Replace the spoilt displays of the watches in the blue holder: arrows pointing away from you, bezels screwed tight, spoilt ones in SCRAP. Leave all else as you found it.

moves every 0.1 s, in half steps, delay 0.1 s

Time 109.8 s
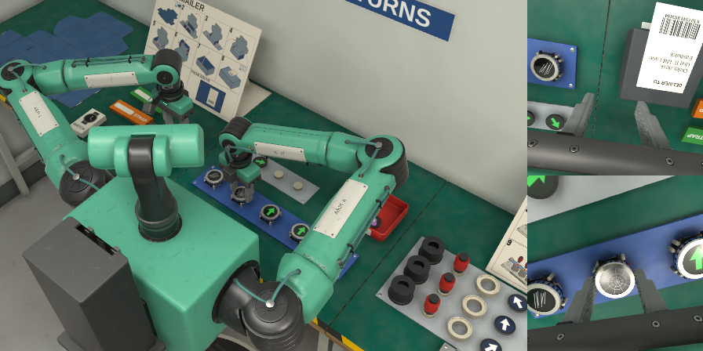C549 R477801496500600499584500446049e555725450 L434777534500600500424500565053e342731529

R500500497501380501500
R500498497500378500500e503508500
R499498499500378500500
R499498499500378500500
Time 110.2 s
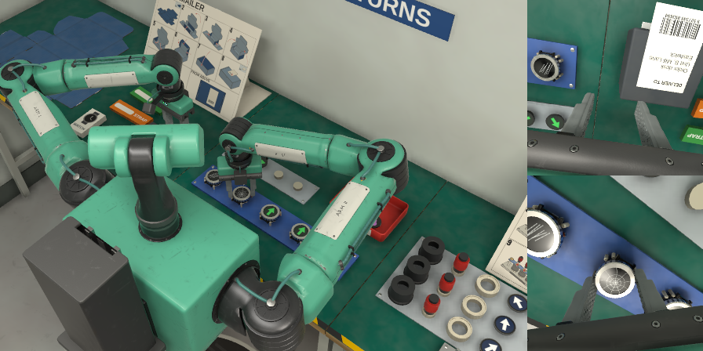C549 R476801496500600500595500530049e556727450 L434777534500600500424500565053e342731529

R500498497500378500500
R500498497501378501500
R500498497501378501500
R500498497500378500500
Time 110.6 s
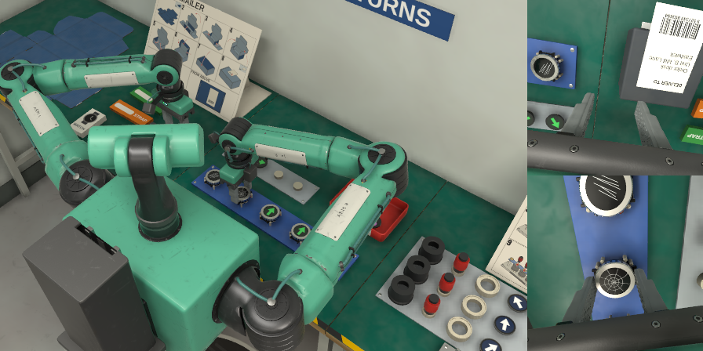C549 R476801496500600500537500593049e557730450 L434777534500600500424500565053e342731529

R500498497500378500500
R500498497500378500500
R501498499500378500500
R501498499500378500500
